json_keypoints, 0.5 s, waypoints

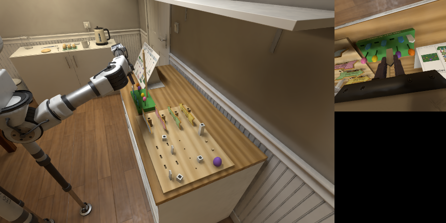R 701 419 981, 26 -5 -97, 0 100 -5, 19. Base. Camera 561 -578 1498, 29 73 -62, 93 -37 1
{"arm": {"points": [670.5, 424.8, 1096.9, 701.1, 399.7, 982.0, 701.2, 438.5, 980.1]}, "base": [0.0, 0.0, 0.000]}

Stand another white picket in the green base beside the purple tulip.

{"arm": {"points": [671.3, 435.1, 1030.5, 702.2, 420.0, 915.2, 702.2, 440.0, 914.3]}}
